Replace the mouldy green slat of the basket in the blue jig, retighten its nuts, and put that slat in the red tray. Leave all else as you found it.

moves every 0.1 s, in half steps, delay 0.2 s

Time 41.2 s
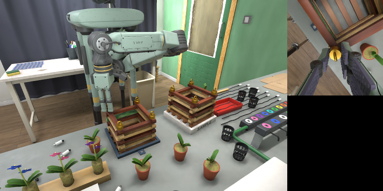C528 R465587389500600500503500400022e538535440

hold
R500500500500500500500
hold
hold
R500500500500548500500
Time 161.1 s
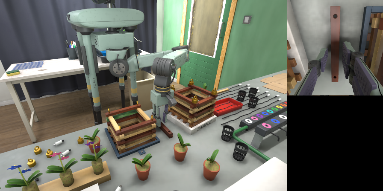C528 R520609397500600500411500454028e554556481

R464382499500576500500e482438477
R440392499502592500500e485452461
R420412498502596500500
R398434498500600500500
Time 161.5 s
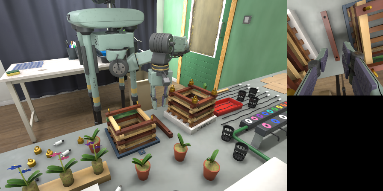C528 R516586397500600499401500487028e551545478

R386458499500600500500e481470431
R386488499502596500500e481476429
R396516500502588500500e484498425
R422550500500568502500
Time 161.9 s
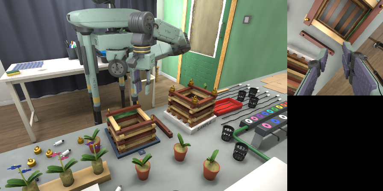C528 R497572397500600499415501553028e548539466

R450576500500546502500
R476584500500522502500
R492576501
R498560500
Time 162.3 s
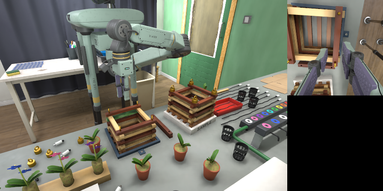C528 R480580397501600500450501587028e547542453

R500540500
R500520500
hold
hold
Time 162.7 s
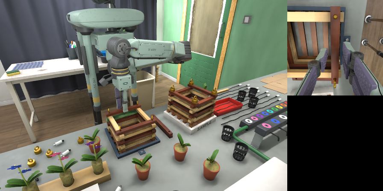C528 R479593397500600500453500588028e548548452

R500500500500500500481
hold
hold
hold
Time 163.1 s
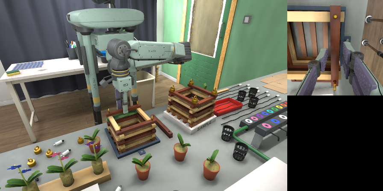C528 R479594397500600500453500588027e548549452

hold
hold
hold
R500500500500500500494
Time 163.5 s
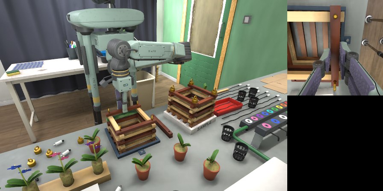C528 R479594397500600500453500588015e548549452

R500494500
R500474500
R502450500
R500442500
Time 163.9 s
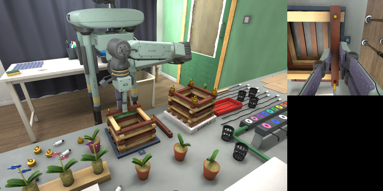C528 R479593397500600500453500588015e548549452

R500450500
R500470500
hold
hold
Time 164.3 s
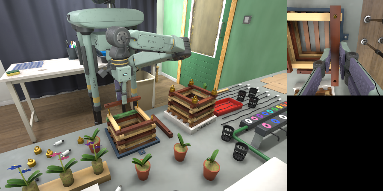C528 R479582397500600500453500588015e547544452

hold
hold
R504470500500494500500
R512436499500484500500
R534408499500468500500
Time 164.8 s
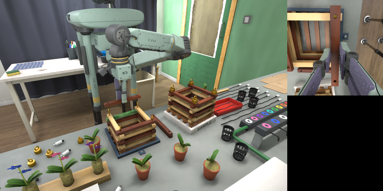C528 R479582397500600500453500588015e547543452

R560400501500452500500
R590412501500438500500
R606440502500432500500
R610478500502428500500
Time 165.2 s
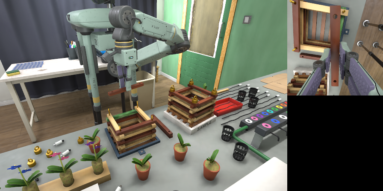C528 R486565397500600500435500576015e545535458

R604514500502426500500
R588560499500426498500
R568594501500428498500
R548618500500426498500
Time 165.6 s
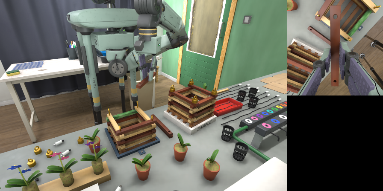C528 R507559397499600501407499536015e545531472

R534630499500426498500
R520630500500434498500
R510628501498444500500
R504616502498460500500
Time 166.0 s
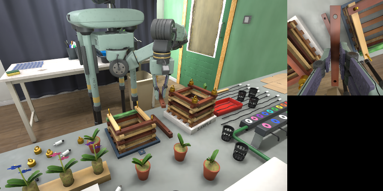C528 R518581397500600501401500485015e547536481

R502596500498476500500
R500568500500488500500
R498542500500496500513
R498520500
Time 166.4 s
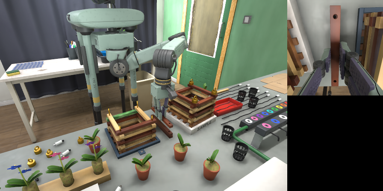C528 R520605397500600500410500456015e550541482

hold
hold
hold
hold
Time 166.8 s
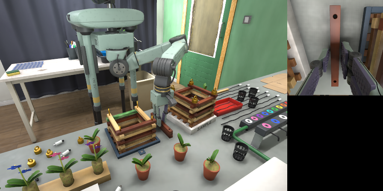C528 R520611397500600500411500454026e551544482

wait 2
R500476500
R500450500500502500500
R500420496500512500500
R495402492500528500500e492476495
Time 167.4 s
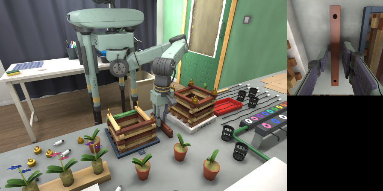C528 R520609397500600500411500454028e550543482

R487394485500554500500
R478396478500576500500
R467408460500590500500
R454426445500598500500
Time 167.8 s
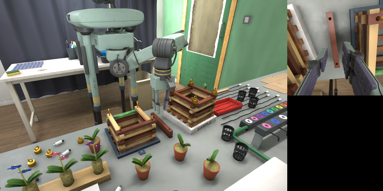C528 R519591396500600500404500473028e548538481

R439456430502600500500
R430482421502598500500
R428506419500594500500
R432520423498588500500
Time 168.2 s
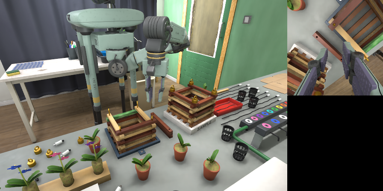C528 R510575385500600500407500538028e547537465

R447536442498568500500
R465550461498544500500
R485562481498520500500
R494568494
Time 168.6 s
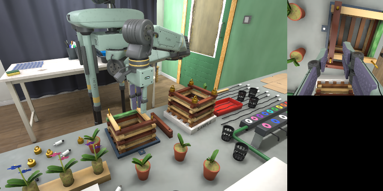C528 R496578370500600501445499584028e543542443

R500556500
R500540502500500500500
R500522502
R500508500
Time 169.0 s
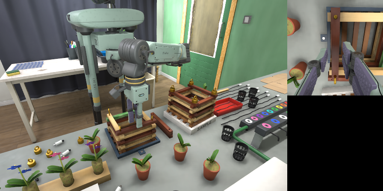C528 R494591368500600500453500588028e544549441

hold
hold
R500500500500500500481
hold
hold
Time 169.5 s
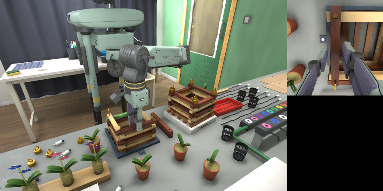C528 R494594368500600500453500588028e544550441

hold
hold
hold
R500500500500500500493
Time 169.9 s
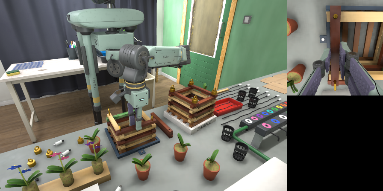C528 R494594368500600500453500588015e544550441

hold
R500496500
R500474500
R500450500
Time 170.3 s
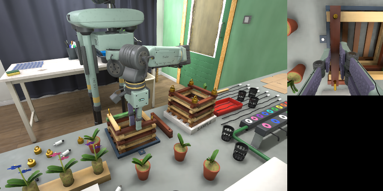C528 R494594368500600500453500588015e544550441

R500440500
R500450500
R500470500
hold
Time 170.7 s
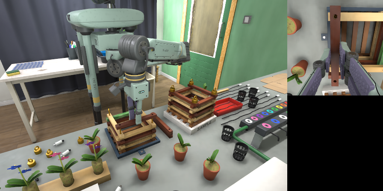C528 R494586368500600500453500588015e543546441

hold
hold
hold
R472496506
R441490515
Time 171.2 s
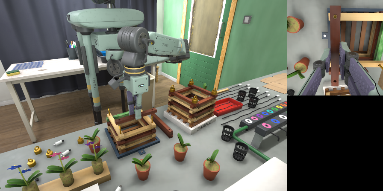C528 R494582368500600500453500588015e542544441

R407484523
R390482528
R380480531500500502500
R376480531
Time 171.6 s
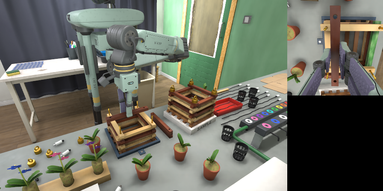C528 R484580371500600500453500588015e540541438

R378484531
R376490531
R380508529e441492436
R384528529e442520424
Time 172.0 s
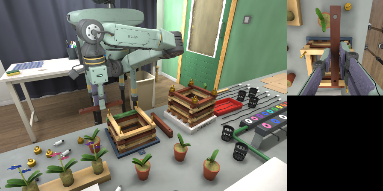C528 R459576377500600500453500588015e531534429

R400560524500502502500e449532432
R419586520e458530447
R447606514e475536462
R471616508
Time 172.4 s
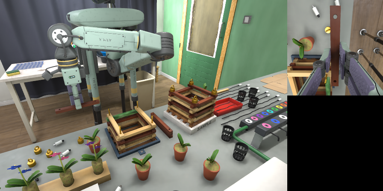C528 R435582383500600500453500589015e518535415

R488618503
R498604500
R500576500
R500552500500500500513
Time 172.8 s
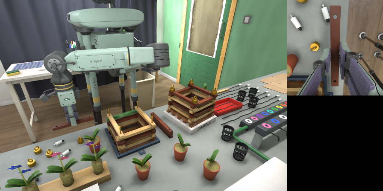C528 R427605385500600500454500589015e515543408

R500526500
hold
hold
hold
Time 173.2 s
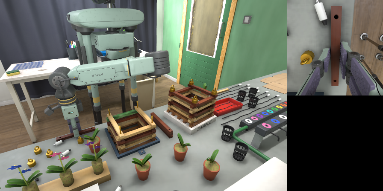C528 R427617385500600500454499589022e515548406

hold
R502458500
R504416500498502500500
R518388501498510500500
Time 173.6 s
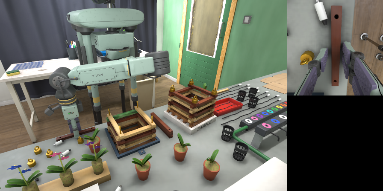C528 R427616385500600500454500589028e515548406

R538386503500522500500
R571400505502540500500
R597416507502560500500e566514553
R617438507500574498500
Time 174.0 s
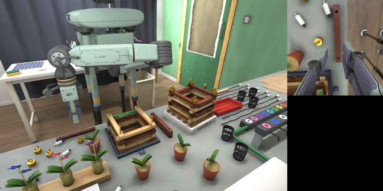C528 R433594385499600499463500593028e518541411

R627452506500582498500e576522576
R629468508500584498500e574498599
R633474510502586498500e567482613
R631482510500584498500e555484612
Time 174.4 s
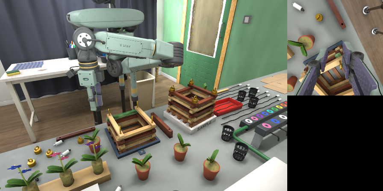C528 R456582387499600499514501599028e532545424

R635486510500584498500e549494611
R631494510500580498500e538500601
R623502509502572498500e529500592
R595516505502552498500e516492573
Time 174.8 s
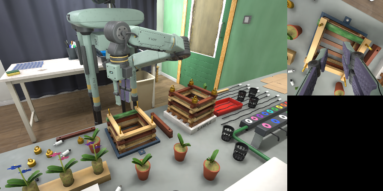C528 R483578389499600499567501574028e545543447

R566532503500534498500e512502553
R532558502500516498500e512520527
R512578501500506500500e513534511
R502574500
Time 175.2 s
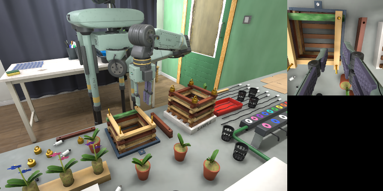C528 R501583390500600500588500548028e549543462

R500554500
R498530500
hold
hold
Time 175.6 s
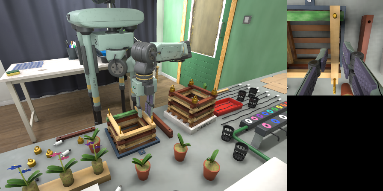C528 R501596390499600500588500547028e551549464

hold
R500500500500500500481
hold
hold
hold
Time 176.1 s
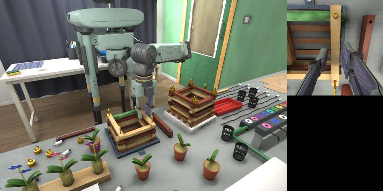C528 R501597390500600500588500547025e551550464

hold
hold
R500500500500500500493
hold
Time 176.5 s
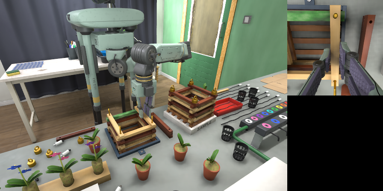C528 R501597390500600500588500547015e551550464

R500490500
R500470500
R500452500
R500442500
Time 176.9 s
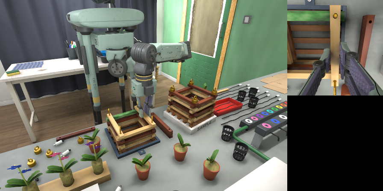C528 R501595390500600500588500547015e551549464

R500444500
R500456500
R500472500
R500488500
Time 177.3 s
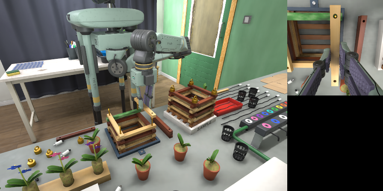C528 R501584390499600500588501547015e550545464

hold
hold
hold
R484484499500492500500
R462466497500484498500
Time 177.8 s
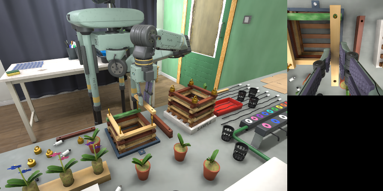C528 R501582390500600500588500547015e549543463

R427460493500468498500
R399468494500452500500
R381478493500438502500e459452437
R379484493500432502500e461484415
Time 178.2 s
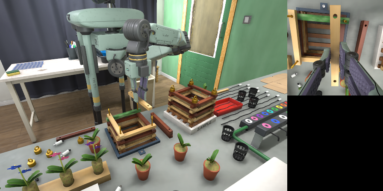C528 R494577389500600500582500557015e546537460

R379490491500428502500e460502401
R379496491500428502500e452502399
R379504491500426500500e444504400
R379514493500426500500e438514398
